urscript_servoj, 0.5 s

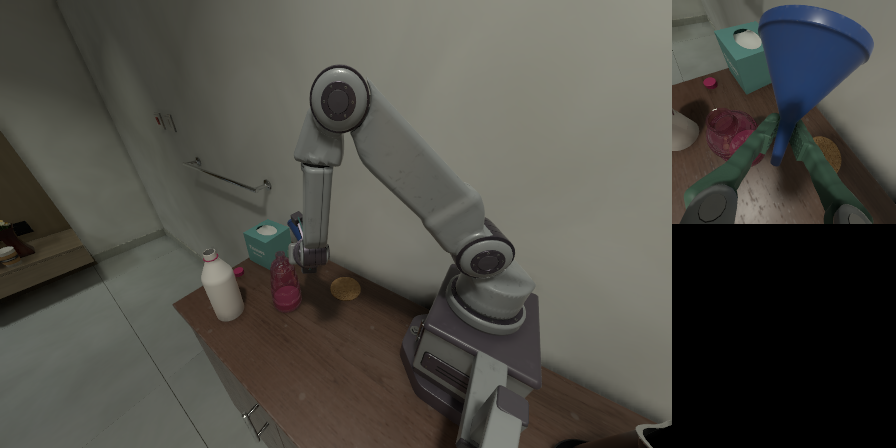R joints -30 42 133 72 -50 0, 407 52 180, 62 -48 -62, -66 -74 -8, 10. Camera 53 388 569, 51 -69 -52, -80 -59 0
servoj([-0.5212, 0.7364, 2.3208, 1.2490, -0.8720, 0.0054])
rq_move(230)

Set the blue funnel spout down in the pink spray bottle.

servoj([-0.6266, 0.8531, 2.2657, 1.2749, -1.2706, 0.0387])
rq_move(254)
